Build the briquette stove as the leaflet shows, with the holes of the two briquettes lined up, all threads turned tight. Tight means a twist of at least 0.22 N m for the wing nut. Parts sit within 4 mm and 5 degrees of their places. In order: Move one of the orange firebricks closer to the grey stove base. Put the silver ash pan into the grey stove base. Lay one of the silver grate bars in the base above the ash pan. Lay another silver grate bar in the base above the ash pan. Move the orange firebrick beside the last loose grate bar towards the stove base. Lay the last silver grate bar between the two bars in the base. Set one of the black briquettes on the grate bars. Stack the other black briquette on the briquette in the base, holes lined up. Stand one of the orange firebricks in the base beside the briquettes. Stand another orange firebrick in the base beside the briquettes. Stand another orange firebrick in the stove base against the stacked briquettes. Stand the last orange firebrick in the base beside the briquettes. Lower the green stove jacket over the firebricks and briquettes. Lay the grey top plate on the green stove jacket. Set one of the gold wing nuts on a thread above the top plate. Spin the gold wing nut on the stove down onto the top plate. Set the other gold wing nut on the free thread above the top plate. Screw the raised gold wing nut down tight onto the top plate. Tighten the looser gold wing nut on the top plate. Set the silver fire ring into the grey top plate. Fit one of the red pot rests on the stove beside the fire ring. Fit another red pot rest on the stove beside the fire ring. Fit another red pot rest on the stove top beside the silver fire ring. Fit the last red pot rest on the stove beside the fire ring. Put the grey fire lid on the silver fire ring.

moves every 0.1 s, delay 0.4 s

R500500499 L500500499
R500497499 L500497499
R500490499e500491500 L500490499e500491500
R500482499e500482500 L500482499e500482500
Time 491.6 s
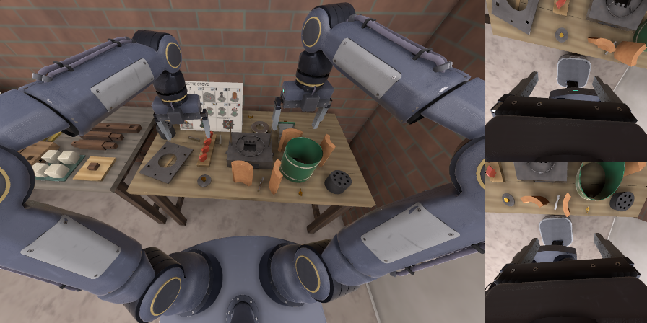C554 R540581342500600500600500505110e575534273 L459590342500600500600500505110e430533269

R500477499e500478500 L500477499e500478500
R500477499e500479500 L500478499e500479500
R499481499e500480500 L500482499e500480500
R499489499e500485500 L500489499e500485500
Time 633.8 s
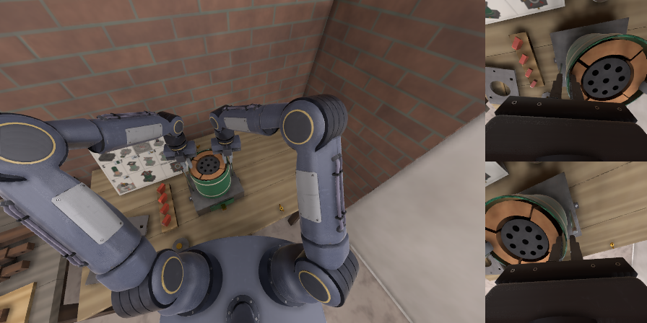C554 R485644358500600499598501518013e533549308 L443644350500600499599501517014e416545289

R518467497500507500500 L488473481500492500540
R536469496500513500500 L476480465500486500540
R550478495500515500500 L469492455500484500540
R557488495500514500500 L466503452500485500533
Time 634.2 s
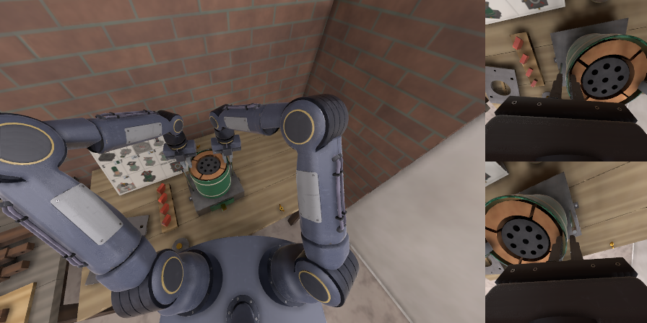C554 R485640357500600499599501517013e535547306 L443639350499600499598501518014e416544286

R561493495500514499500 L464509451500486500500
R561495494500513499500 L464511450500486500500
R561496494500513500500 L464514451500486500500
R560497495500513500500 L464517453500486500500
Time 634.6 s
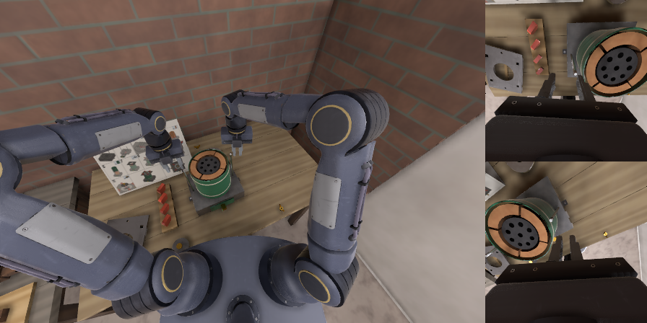C554 R499629356499600499600501501013e544541300 L433633338500600499594501534049e416538271

R560497495500513499500 L462521456500486500500
R560497494500512499500 L461525460500486500500
R561497495500513499500 L460530464500486501500
R560497495500513499500 L461534469500486501500
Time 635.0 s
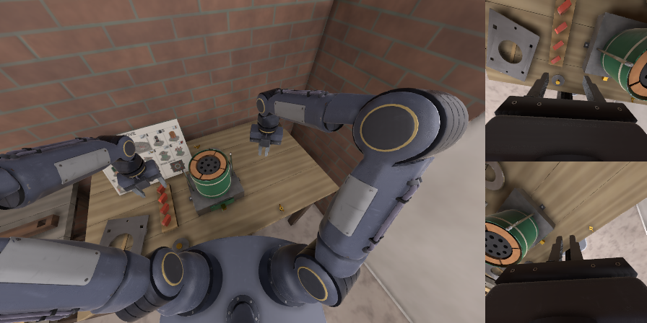C554 R529627354499600499598501478013e561536288 L415639314501600499583500556068e419534250

R558497495500512499500 L461538474499487501500
R555497495500512500500 L461541479500487501500
R545497496500510500500 L462544482500487500500
R534498497500507499500 L462545483500487500500
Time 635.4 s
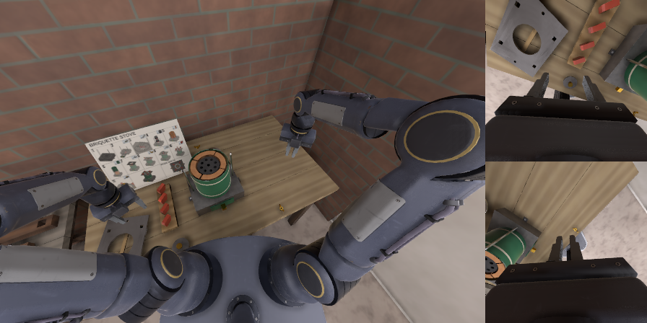C554 R552626352499600499592500462013e568535283 L400649299501600500571499571068e420534249

R519498499501504499500 L462546483500487501500e458532519
R505499499 L466543485500488501500
L477537490500492501500
L489529496500496501500
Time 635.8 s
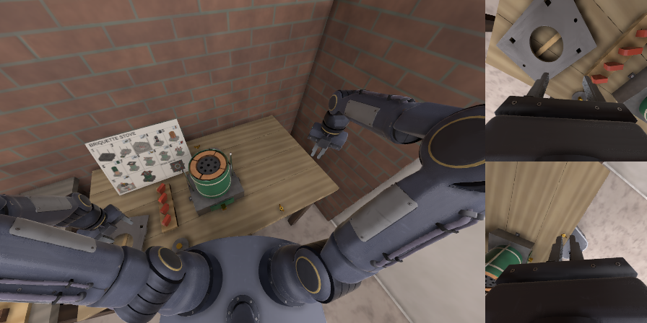C554 R577624349499600499583500445013e573535278 L380670288501600500552500585068e403543265

L497516499
L500506499
hold
hold
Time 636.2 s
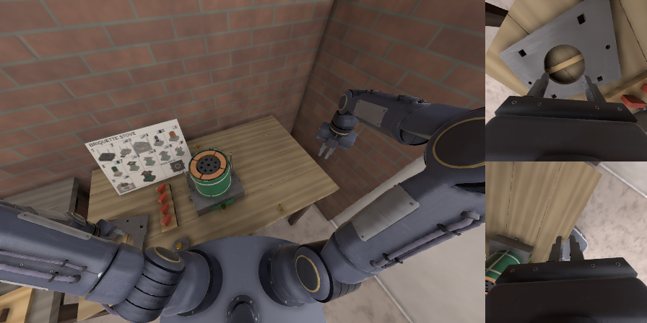C554 R580624349500600500582500443013e574535277 L368687283501600500539500592068e389556269

L500499500
hold
hold
hold
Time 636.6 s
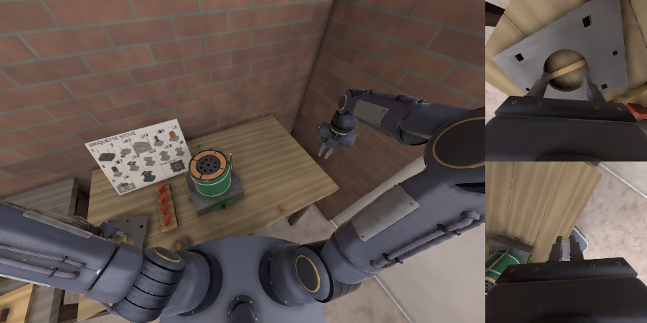C554 R580624349500600500582500443013e574535277 L368690283500600500538500592068e388557270

hold
R500500500 L500500501
hold
R500500500
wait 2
L500510499
L500519499
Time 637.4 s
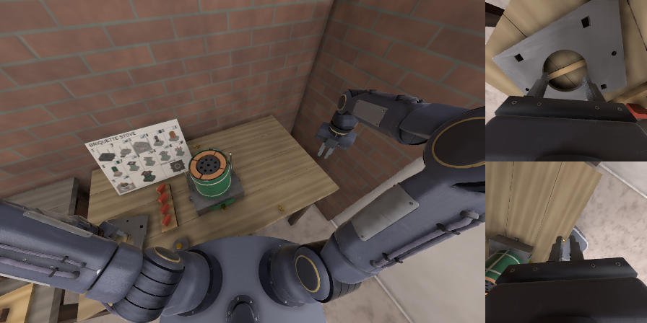C554 R580624350500600500582500443013e574535278 L368690283500600500538500592068e388557270

L500523499
L500521499501500500540
L500513499501500500540
L500503500500500500540
L500499500500500500540
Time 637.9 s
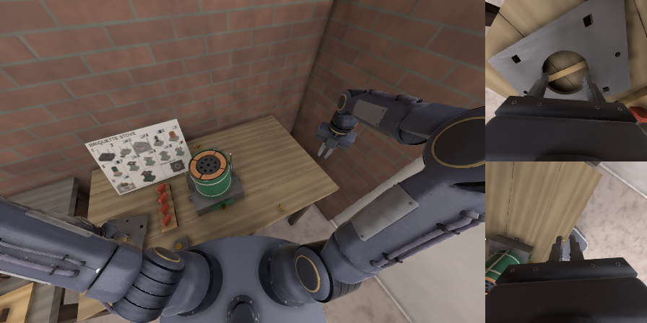C554 R580624350500600500582500443013e574535278 L368694283500600500538500592068e386561272

L500499500500500500531
hold
hold
hold
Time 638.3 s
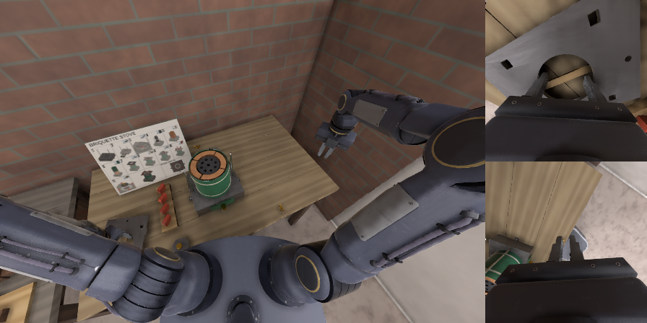C554 R580624350500600500582500443013e574535278 L367700283500600500538500592082e383566273

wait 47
L500486499
L501472500500502500500
L503456503501507501500
L509447506501512501500
L520447514500516500500
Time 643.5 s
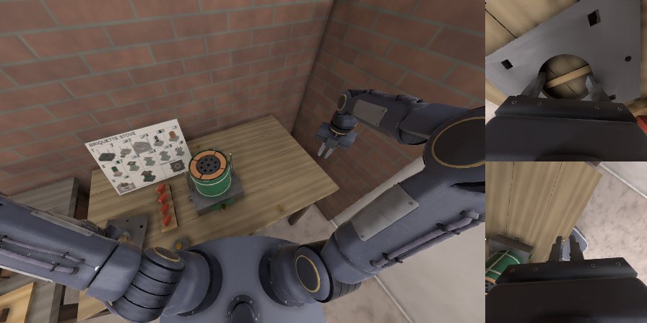C554 R580624349500600500582500443013e574535278 L368700283501600500538500592082e383565273

L532451523500519500500
L538455528500521500500
L540455529500521500500
L540457529501520500500
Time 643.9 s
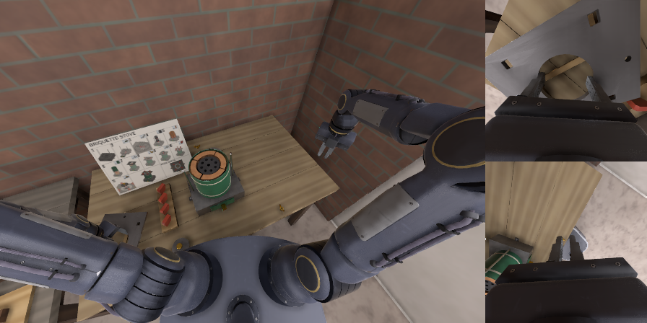C554 R580624350500600500582500443013e574535278 L370683285500600500551500586082e396550267

L541456530501520500500
L542456531501521500500
L540457531501520500500
L541456531501520500500
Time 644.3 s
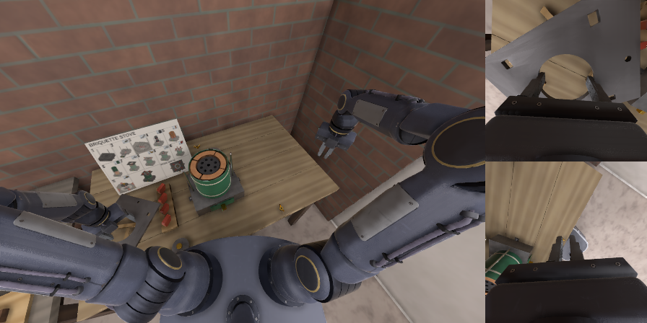C554 R580624349500600500582500443013e574535278 L387665297500600500575500566082e410539261

L540456531501520500500
L541456531501520500500
L542455532501520500500
L542458532501520500500
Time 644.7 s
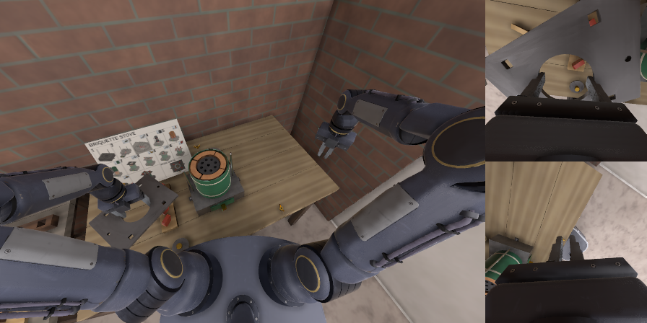C554 R580624349500600500582500443013e574535278 L405648310500600500592500539082e417535254

L544462534501518499500
L547475536501513499500
L549489537501508499500
L551500538e499512551
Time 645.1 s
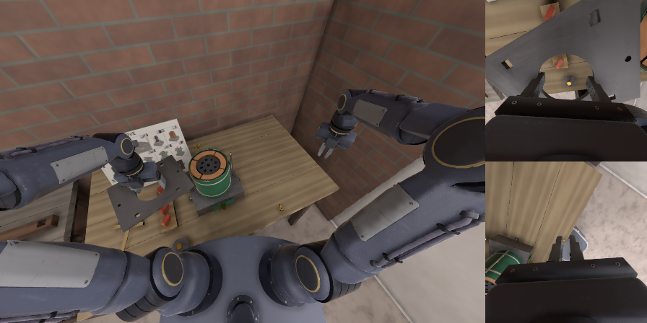C554 R580624349500600500582500443013e574535278 L423631323499600499600501509082e418535255

L551506538501501500500
L548509535
L543509531
L526513519
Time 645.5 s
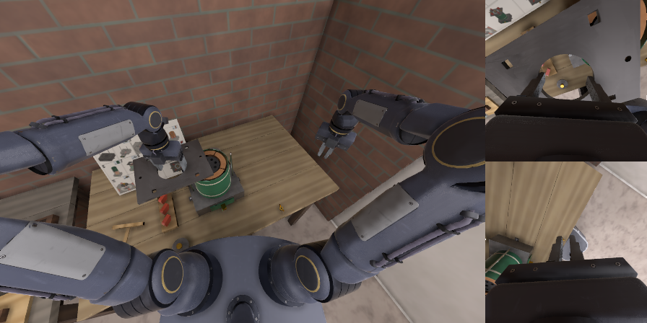C554 R580624349500600500582500443013e574535277 L440624336500600500600500492082e417536267

L510517508
L501510501
hold
L500494499
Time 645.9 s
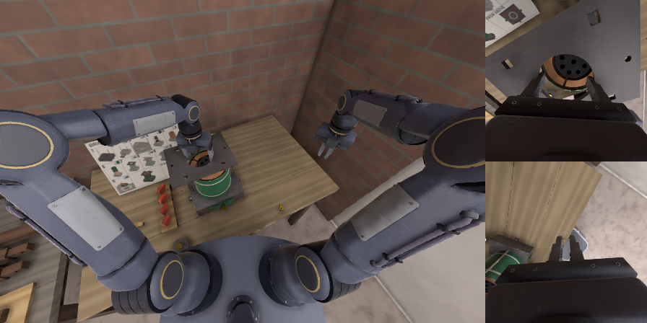C554 R580624349500600500582500443013e573535277 L461630351499600500600501491082e422543290

L500494499
hold
hold
hold
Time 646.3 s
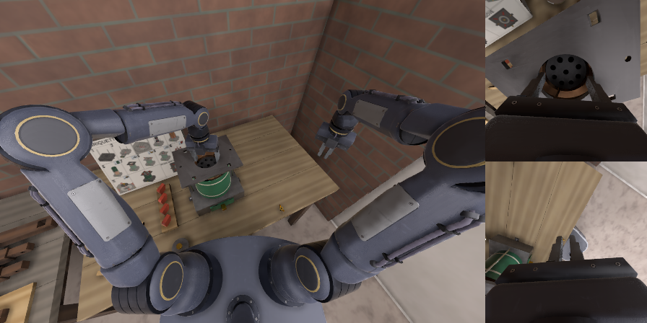C554 R580624349500600500582500443013e574535277 L464636354500600500600500491082e423546295

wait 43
L500495498
L500497498
L500499498
L500499499
L500500499
L501501498
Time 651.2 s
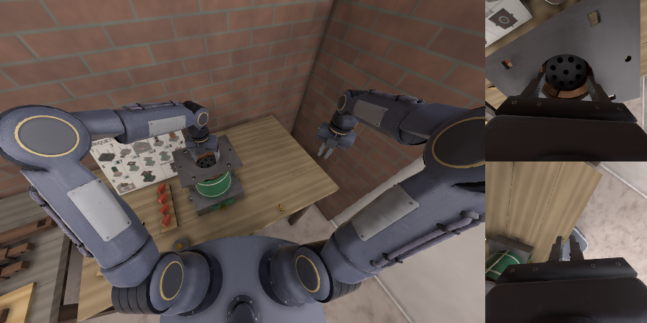C554 R580624349500600500582500443013e574535277 L464637354500600500600500491082e423546295

L501501498
L500499499
L500497499
hold
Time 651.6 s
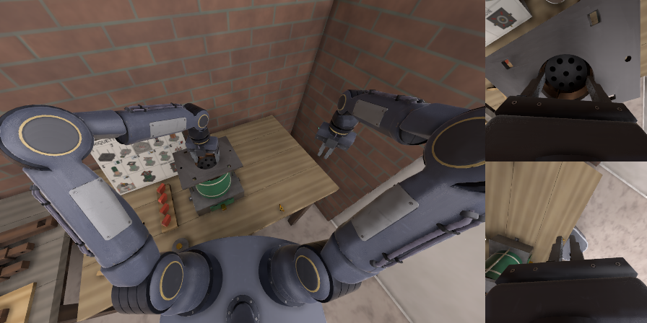C554 R580624349500600500582500443013e574535277 L464639354500600501600500491082e423546296

hold
L500494499
hold
hold
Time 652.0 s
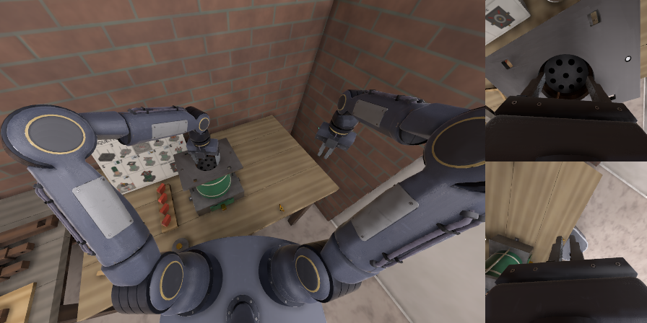C554 R580624349500600500582500443013e574535277 L464642354500600500600500491082e424547297

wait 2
L500497499
L500500499
L500502498
L500501498500500500490
L500499498
hold
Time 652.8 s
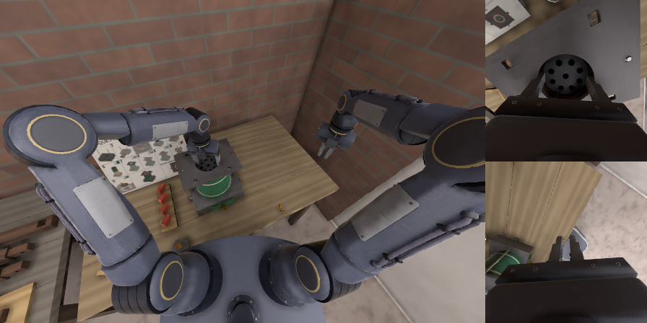C554 R580624349500600500582500443013e574535277 L464643354500600500600500491082e424547297

hold
hold
hold
hold
